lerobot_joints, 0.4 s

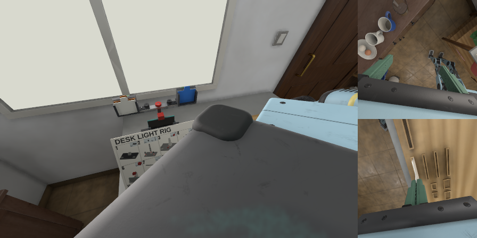R joints 84 142 -108 115 -90 60 -85, -7 -633 947, 0 0 -100, 83 -55 0, 1. L joints 7 116 12 105 117 -91 18, 347 479 1215, 0 0 -100, 0 -100 0, 110. Torso joints 510. Base. Head -49 43. Camera 77 -62 1441, 48 -55 -68, -75 -66 0
{"right_j1.pos": 83.7, "right_j2.pos": 141.7, "right_j3.pos": -108.0, "right_j4.pos": 115.1, "right_j5.pos": -89.9, "right_j6.pos": 59.7, "right_j7.pos": -85.2, "right_grip.pos": 1, "left_j1.pos": 6.8, "left_j2.pos": 115.8, "left_j3.pos": 11.8, "left_j4.pos": 104.6, "left_j5.pos": 117.0, "left_j6.pos": -91.4, "left_j7.pos": 18.4, "left_grip.pos": 100, "t1.pos": 510.3, "forward.pos": 0.0, "left.pos": 0.0, "turn_left.pos": 0.0, "pan.pos": -48.7, "tilt.pos": 43.1}

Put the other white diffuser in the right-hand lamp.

{"right_j1.pos": 80.6, "right_j2.pos": 134.5, "right_j3.pos": -93.5, "right_j4.pos": 117.5, "right_j5.pos": -85.6, "right_j6.pos": 68.7, "right_j7.pos": -75.3, "right_grip.pos": 0, "left_j1.pos": 7.1, "left_j2.pos": 115.7, "left_j3.pos": 11.7, "left_j4.pos": 104.6, "left_j5.pos": 117.0, "left_j6.pos": -91.5, "left_j7.pos": 18.3, "left_grip.pos": 100, "t1.pos": 509.9, "forward.pos": 0.0, "left.pos": 0.1, "turn_left.pos": 0.0, "pan.pos": -48.7, "tilt.pos": 43.0}
